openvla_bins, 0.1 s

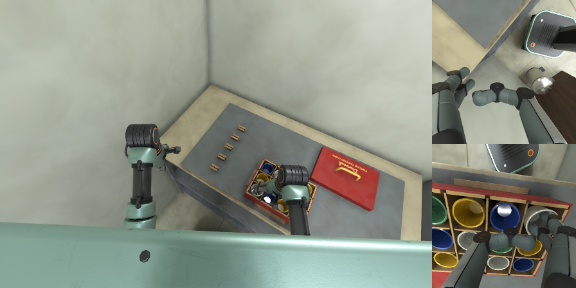R 233 217 743, -1 50 86, -93 -33 18, 15, tips 0 27 100, 12 68 146, -12 49 146. L -201 86 697, 0 46 89, 14 88 -46, 19, tips 0 -26 101, 12 -66 146, -12 -59 147. Base. Camera 1678, 0 -52 -85

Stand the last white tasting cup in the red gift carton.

128 130 131 128 128 128 30 128 128 128 128 128 128 128 128 128 128 128 128 128 128 128 40 128 128 127 128 128 128 128 128 128 128 128 128
